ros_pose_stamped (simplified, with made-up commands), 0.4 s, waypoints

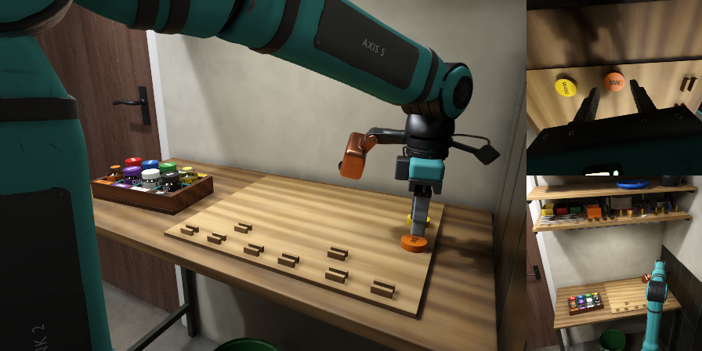R 539 -284 61, 0 0 -100, -100 -9 0, 55. Camera -64 -295 331, 84 44 -31, 46 -89 -2
pose: {position: {x: 0.5390, y: -0.2838, z: 0.0608}, orientation: {x: -0.739, y: 0.673, z: 0.001, w: 0.001}}
gripper: {position: 0.0547}

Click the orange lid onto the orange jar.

pose: {position: {x: 0.5388, y: -0.2819, z: 0.0246}, orientation: {x: -0.742, y: 0.670, z: -0.002, w: -0.002}}
